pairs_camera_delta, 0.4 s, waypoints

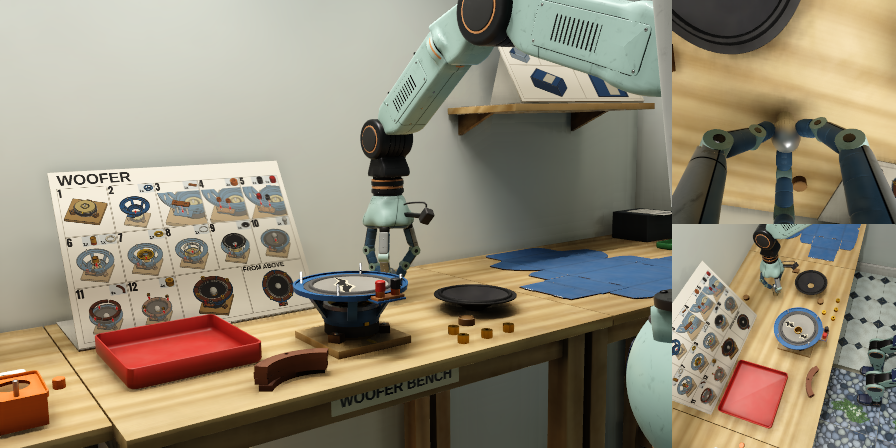R 100 93 1279, 3 99 14, -96 7 -26, 25, tips 0 -19 146, 20 11 147, -17 10 146. Base. Camera 321, -3 -99 -14

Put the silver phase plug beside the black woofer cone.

position x=+0 y=+0 z=+0 rotation rx=+0.0 ry=+0.5 rz=+0.1 grip=+7 thumb thumb_x=+0 thumb_y=-5 thumb_z=+0 index index_x=+4 index_y=+3 index_z=+0 middle middle_x=-4 middle_y=+2 middle_z=+0 | base forward=+0 left=+0 turn_left=+0.0
